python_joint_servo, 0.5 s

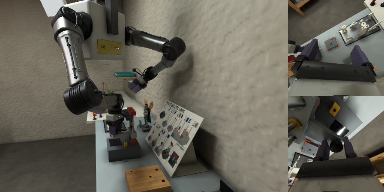R joints 36 23 -113 117 25 -82 -71, 144 -54 137, 0 0 -100, 2 -100 0, 41. L joints 78 -14 144 140 -90 -59 65, 57 278 322, -65 -40 -64, -20 91 -37, 94. Torso joints 701. Camera 725 -807 505, -46 87 -18, 88 47 0
right.servo_j([0.633, 0.409, -1.981, 2.034, 0.434, -1.431, -1.246])
right.gripper.move(0.041)
left.servo_j([1.368, -0.248, 2.522, 2.452, -1.573, -1.037, 1.140])
left.gripper.move(0.094)
torso.move(0.701)

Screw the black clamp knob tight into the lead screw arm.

right.servo_j([0.634, 0.410, -1.978, 2.032, 0.443, -1.428, -1.251])
right.gripper.move(0.027)
